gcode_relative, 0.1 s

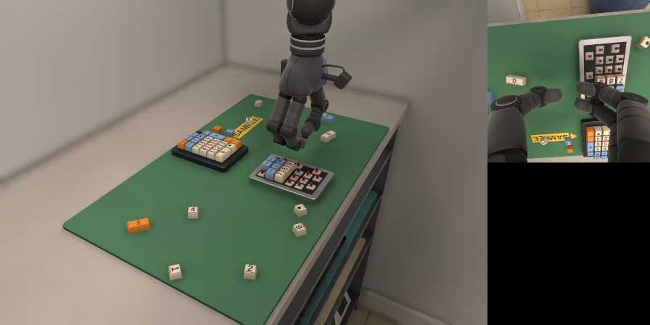R 743 -180 54, -1 1 -100, -35 94 1, 20, tips 0 -22 159, 15 21 160, -15 21 160. Base. Camera 194 257 458, 73 -41 -55, -49 -87 -1

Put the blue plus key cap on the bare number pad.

G91 G1 X15.9 Y-23.1 Z0.4 A-0.5 B-0.2 C-1.7 S20.3
